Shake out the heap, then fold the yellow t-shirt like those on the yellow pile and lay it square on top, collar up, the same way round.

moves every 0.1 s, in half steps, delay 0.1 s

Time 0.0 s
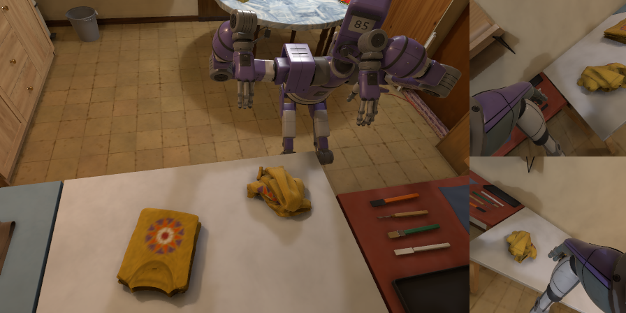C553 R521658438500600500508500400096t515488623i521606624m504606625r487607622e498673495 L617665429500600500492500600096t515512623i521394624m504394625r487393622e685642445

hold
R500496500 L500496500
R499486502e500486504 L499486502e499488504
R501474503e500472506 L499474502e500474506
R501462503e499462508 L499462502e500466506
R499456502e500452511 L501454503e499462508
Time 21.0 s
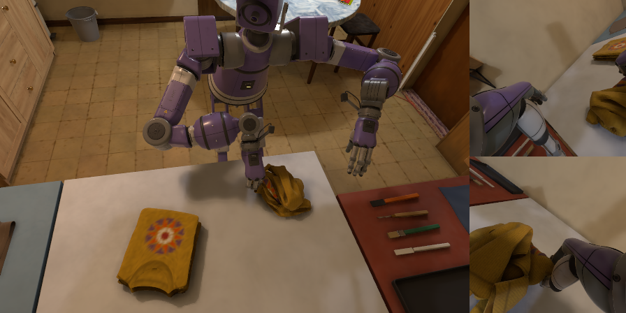C553 R532710380501600495518495402000t516536625i522551626m504550625r488547622e452675402 L605676383494597475524526594096t515512623i521394624m504394625r487393622e652651481

R508452495490498498500
R509450493490498498500
R508450490491498496500
R508452490491496496500
R508454490490496498500
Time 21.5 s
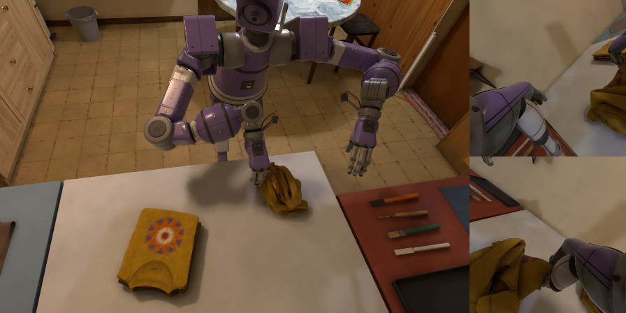C553 R535697378503599487519486403000t516536625i522551626m504550625r488547622e455670398 L605676383494597475524526594096t515512623i521394624m504394625r487393622e652651481

R508458490490498498500
R508460490492498499500e507476488
R506460489492498499500
R505464491493498497500
R507468492493498497500
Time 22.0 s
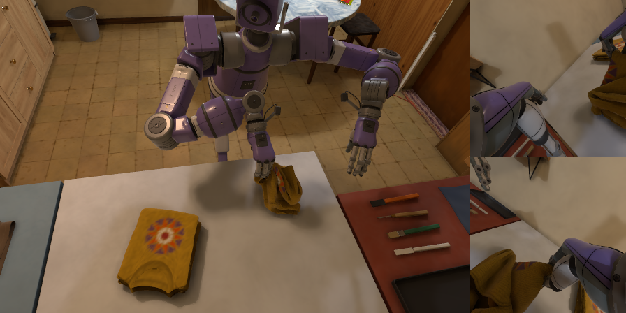C553 R537685375505597478522478405000t516536625i522551626m504550625r488547622e457664395 L605676383494597475524526594096t515512623i521394624m504394625r487393622e652651481

R507470492493498497500
R504480495
R501492498
hold
hold
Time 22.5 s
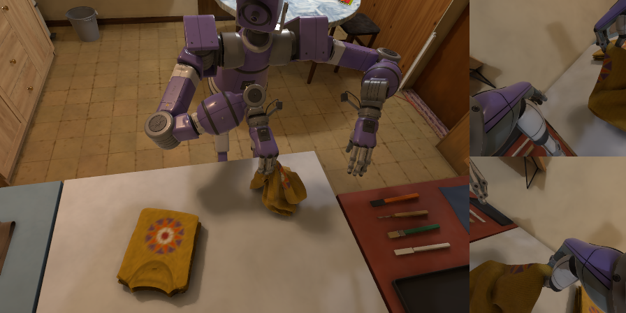C553 R538679373507596474523473406000t516536625i522551626m504550625r488547622e458662394 L605676383494597475524526594096t515512623i521394624m504394625r487393622e652651481

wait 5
R501498498
R500484494496498499500 L500494500499502504500
R502468490490496498500 L499488497500502506500
R504458489488496498500 L501486498501502509500
R505454487487496495500e496476494 L501484498499502508500
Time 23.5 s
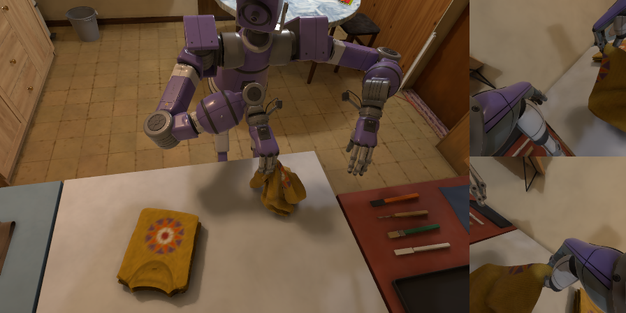C553 R538675372508595471524470408000t516536625i522551626m504550625r488547622e458660394 L605675383491596475524526593096t515512623i521394624m504394625r487393622e652650481

R504452484487496495500e491474495 L500484500499504508500
R502450484485494494500e488476498 L498484499500504511500
R502444484483494494500 L499482497500504511500
R502442484485494494500 L499480497500504513500
R502440484483494494500 L499478497500504513500
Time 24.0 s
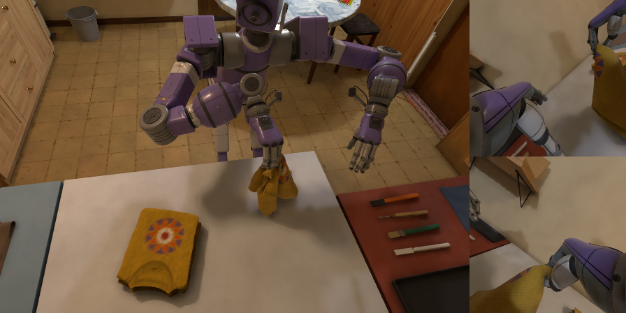C553 R539662367514590459526456414000t516537625i522551626m504550625r488547622e456654393 L604671383482595475525529593096t515512623i521394624m504394625r487393622e653649482

R500438483483494494500 L499478497500504513500
R499436485483492494500 L497478497500504513500
R501434485481492493500e487472501 L499478497500504513500
R500430487481494493500 L499478497499506515500
R498432489481492493500 L500478496499506515500
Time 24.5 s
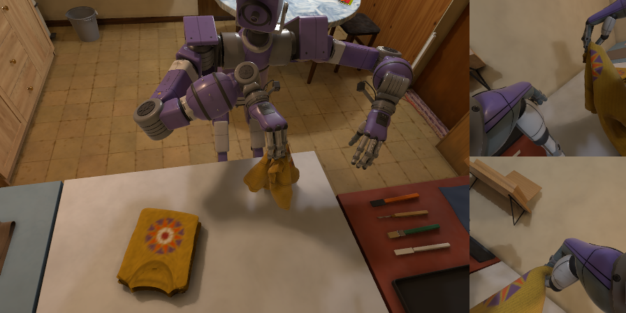C553 R540644362522581446529442424000t516537625i523552626m504550626r488547622e453648393 L603664382469592476525532591096t515512623i521394624m504394625r487393622e653649481

R498432489483490494500 L500478496500504513500
R495432490484490492500 L499476497500504513500
R495430490485492490500e481482506 L498478499499504515500
R495430490485492490500e483478506 L499478497499504515500
R495432492486490493500 L497478497500506513500
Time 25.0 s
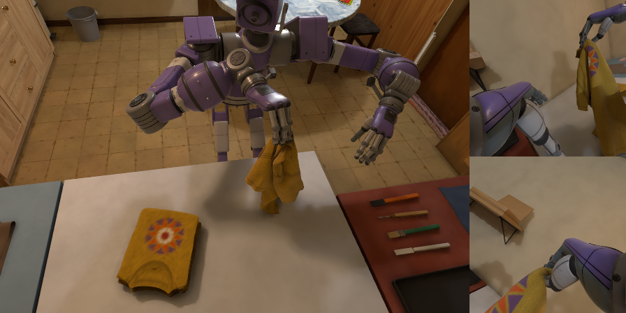C553 R539624359532570436530429437000t516537625i523552626m504550626r488547622e449642394 L602658381456587477524536590096t515512623i521394624m504394625r487393622e652650480

R491436490486490493500 L497480497500506513500
R490436492486490491500 L499480497500504513500
R492440493488492491500 L499482497500504513500
R491442495488492493500 L499482497500504511500
R491446495488492493500 L500484496500504511500
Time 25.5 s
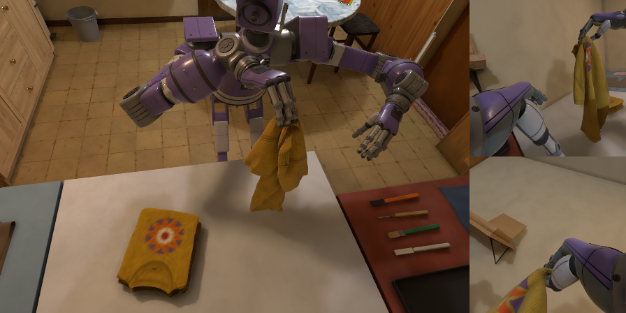C553 R538606357543559431529419449000t516537625i523552626m504550626r488547622e446638395 L601652381445581479524540589096t515512623i521394624m504394625r487393622e652653478

R491450495488494493500e489484507 L499484497500502511500
R491454495489494494500e492486505 L501484498499502508500
R492458499491494495500 L498486499499504508500
R494462500493494495500 L499488497500502506500
R496478499495496496500 L501492498500500504500
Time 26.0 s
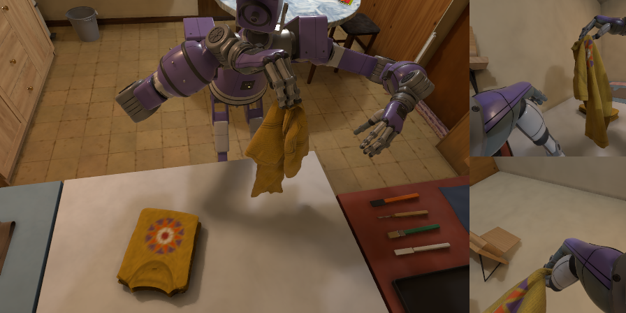C553 R536592355550549429528413459000t516537625i523552626m504550626r488547622e444635396 L601647380437575480523542588096t515512623i521394624m504394625r487393622e651655475

L500498500
hold
hold
hold
R500498500
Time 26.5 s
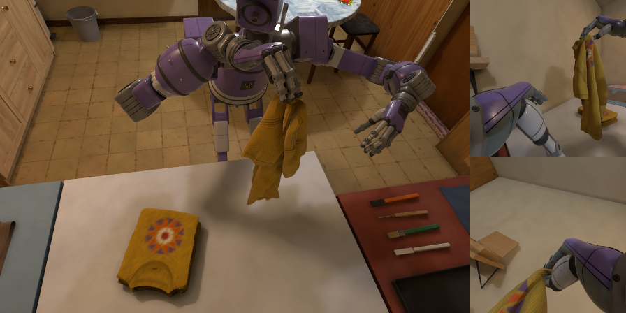C553 R535589355552547429527412462000t516537625i523552626m504550626r488547622e444635397 L601646380436574481522542588096t515512623i521394624m504394625r487393622e651655475

hold
hold
hold
hold
hold
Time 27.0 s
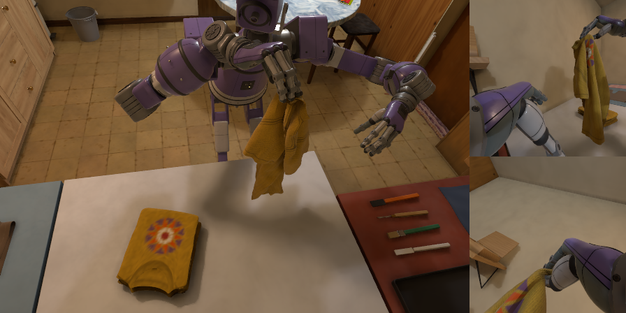C553 R535589355552547429527412462000t516537625i523552626m504550626r488547622e444635397 L601646380436574481522542588096t515512623i521394624m504394625r487393622e651655475

hold
hold
hold
hold
hold
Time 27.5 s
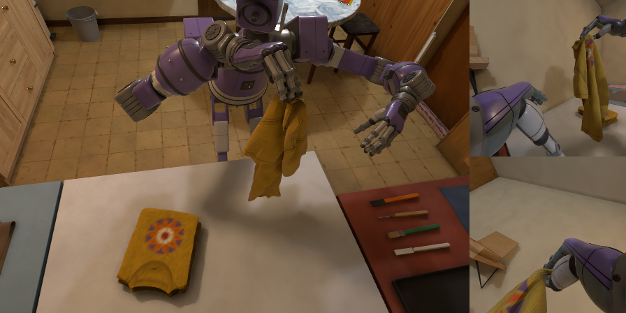C553 R535589355552547429527412462000t516537625i523552626m504550626r488547622e444635397 L601646380436574481522542588096t515512623i521394624m504394625r487393622e651655475

hold
hold
hold
hold
hold
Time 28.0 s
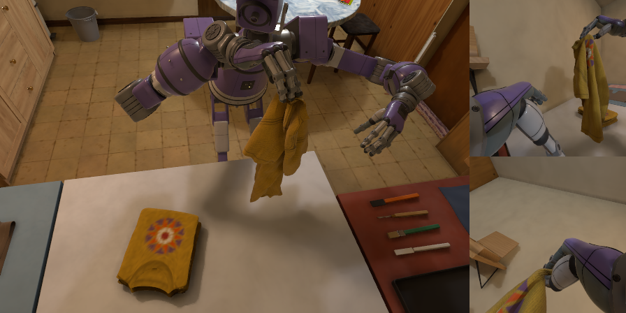C553 R535589355552547429527412462000t516537625i523552626m504550626r488547622e444635397 L601646380436574481522542588096t515512623i521394624m504394625r487393622e651655475

hold
hold
hold
hold
hold
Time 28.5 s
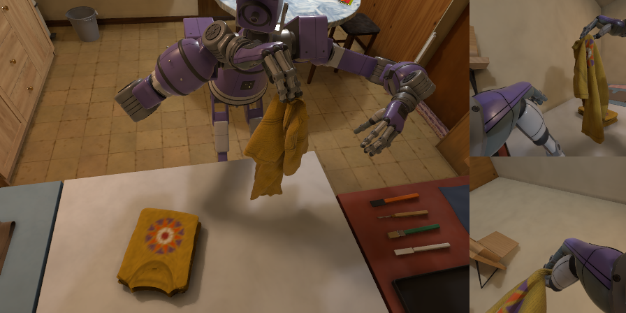C553 R535589355552547429527412462000t516537625i523552626m504550626r488547622e444635397 L601646380436574481522542588096t515512623i521394624m504394625r487393622e651655475

hold
hold
hold
hold
hold
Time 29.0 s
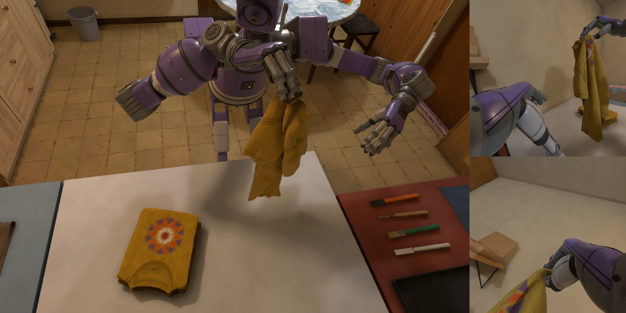C553 R535589355552547429527412462000t516537625i523552626m504550626r488547622e444635397 L601646380436574481522542588096t515512623i521394624m504394625r487393622e651655475

hold
hold
hold
hold
hold
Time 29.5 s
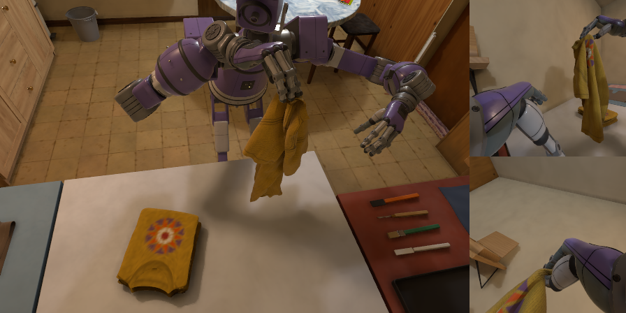C553 R535589355552547429527412462000t516537625i523552626m504550626r488547622e444635397 L601646380436574481522542588096t515512623i521394624m504394625r487393622e651655475

hold
hold
hold
hold
hold
hold
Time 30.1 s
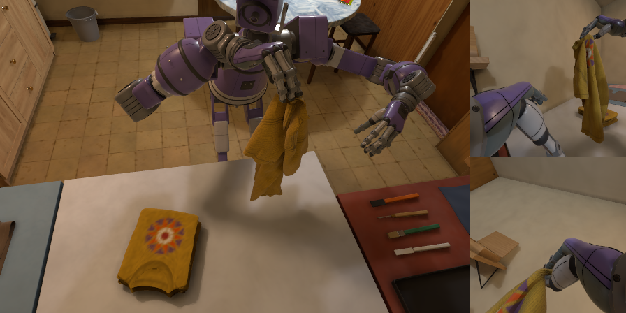C553 R535589355552547429527412462000t516537625i523552626m504550626r488547622e444635397 L601646380436574481522542588096t515512623i521394624m504394625r487393622e651655475

hold
hold
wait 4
R500500500499496502500 L495496496503502503500t500497501i500503501m500504500r500504500
R498500499501490503500 L492492493504502506500t500491501i500509501m500510500r500510500
R498500499502486501500 L491490490506502507500t500488501i500511501m500512500r500512500
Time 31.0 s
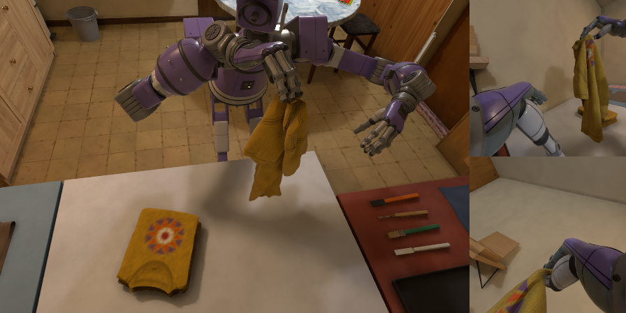C553 R536589355552547429528412462000t516537625i523552626m504550626r488547622e443635397 L600646380435574482522542588096t515512623i521395624m504394625r488394622e651656474

R497500501500486500500 L489488489508502507500t500489500i500512500m500512500r500512500
R498500499499484502500 L489488489508500507500t500491500m500506500r500506500
R498500499501482503500 L487488489509500510500t500492501m500503500r500506500
R497500501502482501500 L488486487509502510500t500497500m500502500r500502500
R498500499502482501500 L486486486509502510500t500497500i500502500m500501500r500504500
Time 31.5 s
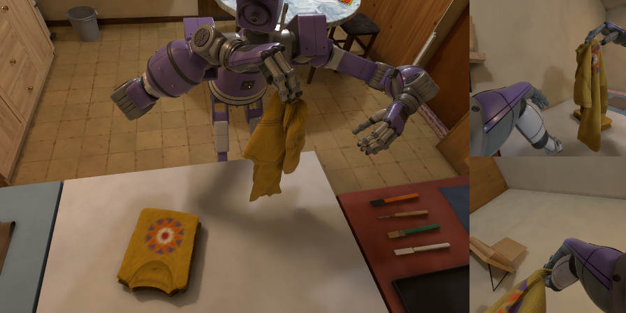C553 R535589355561549438535413466000t516537625i523552626m504550626r488547622e440636399 L597643377429570487520537591072t515496625i521410625m504408625r488409622e650657467

R498498499501480503500 L484486485511502511500t500487499i500508500m500504500
R498498499501480503500 L486484486511502511500t500499500i500502500m500502500
R498500499502480501500 L484484485511502511500t500496500i500503500m500503500
R498500499502480501500e491494507 L484484485510502512500t500506500i500498500
R496500499501478503500 L485484484510502512500
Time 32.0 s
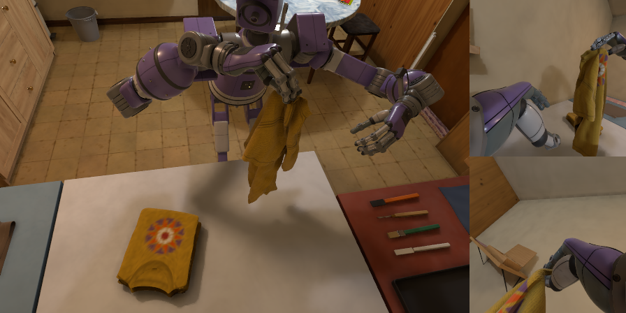C553 R535589356571550451542414472000t516537625i523552626m504550626r488547622e437636401 L593638373423563496519529594062t515489625i521414625m504412625r488412622e647658458

R498498499499478502500 L485484484511502511500
R499500497501478503500 L483484483513502511500
R498500499501478503500 L482482485512502513500
R498500499501478503500 L482482485510502512500
R498498499501478503500 L484484485510500512500
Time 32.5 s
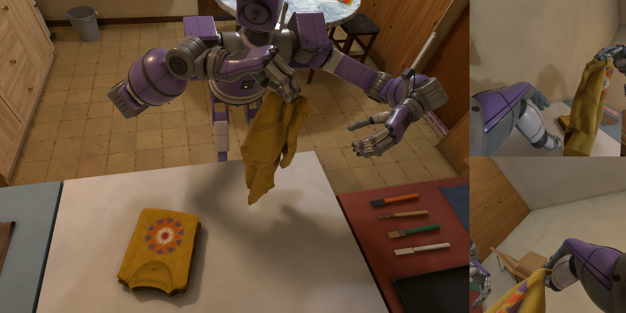C553 R535589356578553466549415480000t516537625i523552626m504550625r488547622e438636400 L588633369416554505518521596065t515493624i521413625m504413625r488412622e644657450

R500498500501476503500 L484484485512502513500
R500498500502478501500 L484484485512502513500
R501500498502478501500 L485484484511502511500
R501500498501480503500 L484484485509502510500
R500500500501482503500 L484486485509500510500
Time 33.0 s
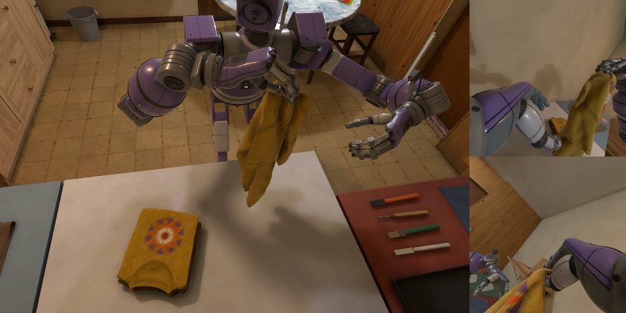C553 R535589356583554484553416490000t517537625i523552626m504550625r488547622e445639396 L583629365410543512518512598065t515493624i521413625m504413625r488413622e640656443

R500500500499482502500 L485486488511502511500
R499500497501482503500 L487486489511502511500
R501498498501482503500 L485488488509502510500
R500498500501484503500 L487490489507500509500
R500500500501486503500 L489490489508500507500
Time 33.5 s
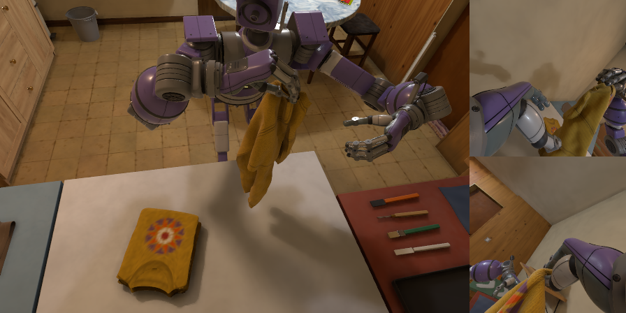C553 R535589357583556500556417500000t517537625i523552626m504550625r488547622e454638392 L579624362407532517519504598065t515493624i521413625m504413625r488413622e636655437

R500500500499488502500 L491490490506500507500
R500500500500488500500 L490490492506502507500
hold
hold
hold
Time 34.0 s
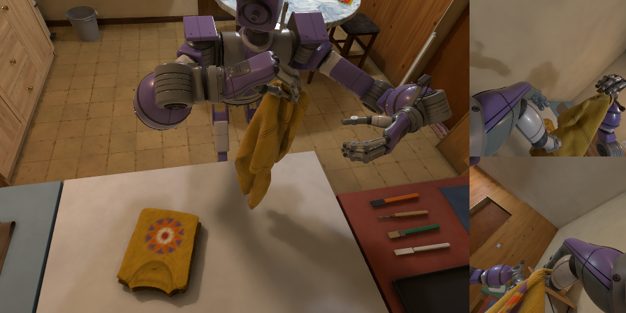C553 R535589357582557508556418505000t517537625i523552626m504550625r488547622e457637391 L577622360405526520520500598065t515493624i521413625m504413625r488413622e635654435

hold
hold
hold
hold
hold
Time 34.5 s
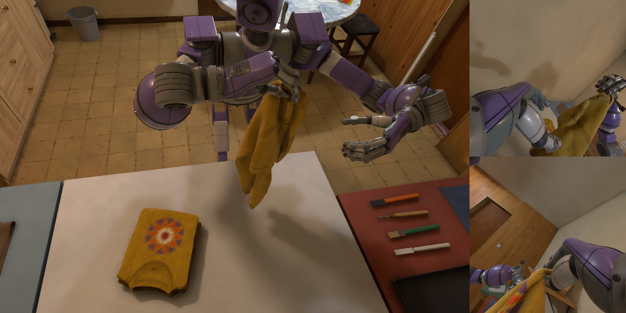C553 R535589357582557508556418505000t517537625i523552626m504550625r488547622e457637391 L577622360405526519520500598065t515493624i521413625m504413625r488413622e635654435

hold
hold
hold
hold
hold
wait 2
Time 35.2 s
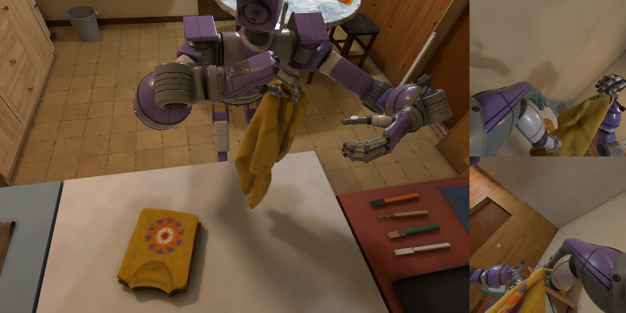C553 R535589357582557508556418505000t517537625i523552626m504550625r488547622e457637391 L577622360405526519520500598065t515493624i521413625m504413625r488413622e635654435

hold
L491498501501496503500t500497500i500503500m500503500r500503500
L480498503500494504500t500495500i500505500m500505500r500505500
L474498505500494504500i500505500m500505500r500505500
L473498505500492504500t500495500i500505500m500505500r500505500e509502510
L471496504500490504500i500502500m500501500
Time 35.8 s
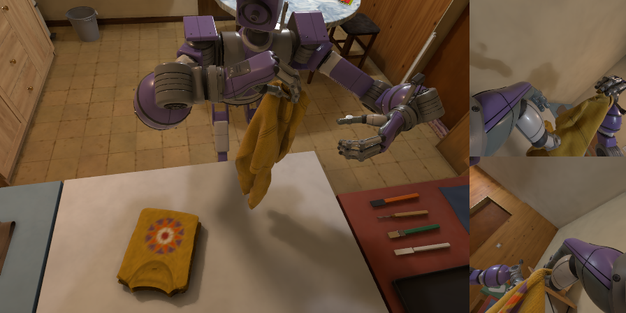C553 R535589357582557508556418505000t517537625i523552626m504550625r488547622e457637391 L573621361404524516517500599057t515489624i521417625m504417625r488417622e635655436

L468496505500490504500t500489499i500506499m500503499
L464498504500490504500t499500500i500501500m500501500
L463500503500490504500t500494500i500505500m500504500
L461500500500490504500t500504500i500498500m500501500
L462500499500490506500i500499500
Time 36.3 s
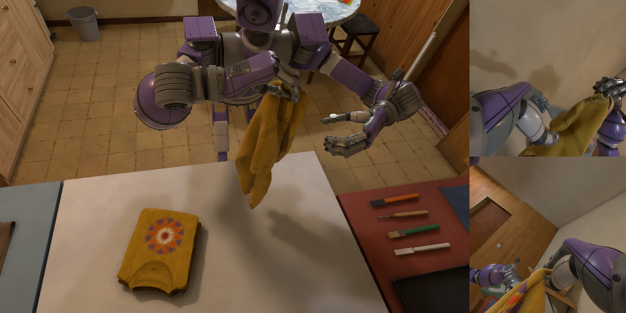C553 R535589357582557508556418505000t517537625i523552626m504550625r488547622e457637391 L564621361402520507507500600047t515483624i521422625m504420625r488420622e637656438

L460500500500492504500t500504500m500499500
L460500500501494503500
L463500497499494502500
L465500496499496502500
L465500497501496503500
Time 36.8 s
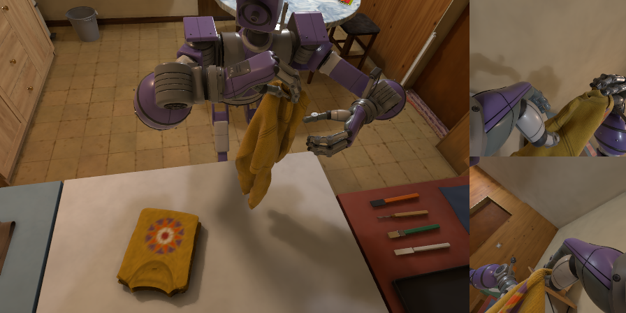C553 R535589357582557508556418505000t517537625i523552626m504550625r488547622e457637391 L553620360401517500500500600050t515486624i521421625m504421625r488420622e636656437

L465500496501496503500
L468500494499496502500e493494489
L472500496499496502500
L474502496
L478502496499498502500
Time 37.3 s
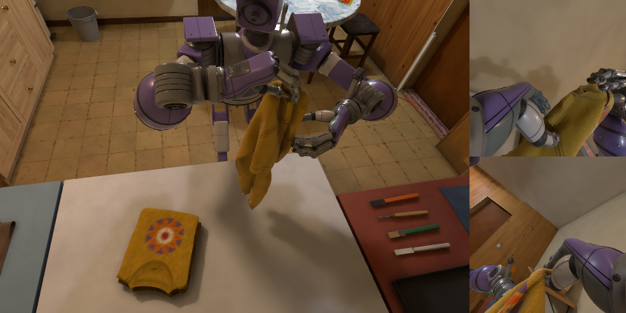C553 R535589357582557508556418505000t517537625i523552626m504550625r488547622e457637391 L543620359401514496496500600050t515486624i521421625m504421625r488420622e632655432

L488500498
L496500499
hold
hold
hold
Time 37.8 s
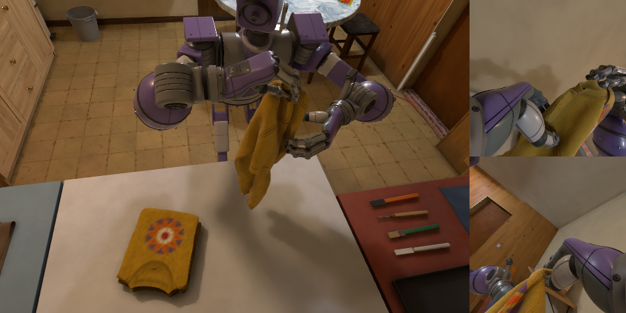C553 R535589357582557508556418505000t517537625i523552626m504550625r488547622e457637391 L541621358401514496496500600050t515486624i521421625m504421625r488420622e631655431

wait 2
Lt500495500i500505500m500505500r500505500
hold
Lt500495500i500505500m500505500r500505500
Lt500496500i500504500m500505500r500505500
Lt500496500i500504500m500505500r500505500
Lt500496500i500504500m500505500r500505500
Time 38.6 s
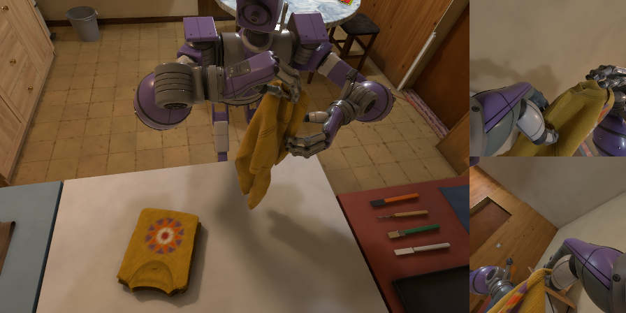C553 R535589357582557508556418505000t517537625i523552626m504550625r488547622e457637391 L541621358401514496496500600036t515479624i521428625m504429625r488428622e631655431

Lt500496500i500504500m500505500r500505500
Lt500496500i500504500m500505500r500505500
Lt500496500i500504500m500505500r500505500
Lt500496500i500504500m500505500r500505500
Lt500495500i500504500m500505500r500505500
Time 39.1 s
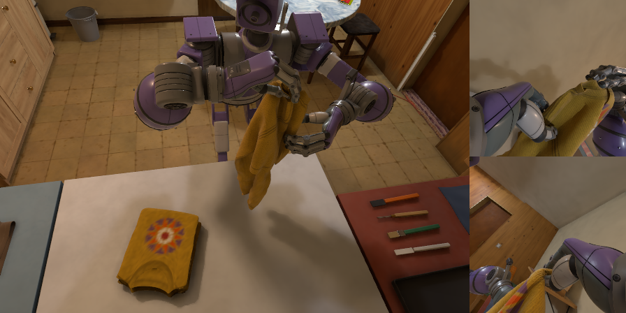C553 R535589357582557508556418505000t517537625i523552626m504550625r488547622e457637391 L541621358401514496496500600025t515474624i521433625m504435625r488434622e631655431

Lt500495500i500504500m500505500r500505500
Lt500495500i500504500m500505500r500505500
Lt500495500i500505500m500505500r500505500
Lt500495500i500505500m500505500r500505500
Lt500495500i500505500m500505500r500505500
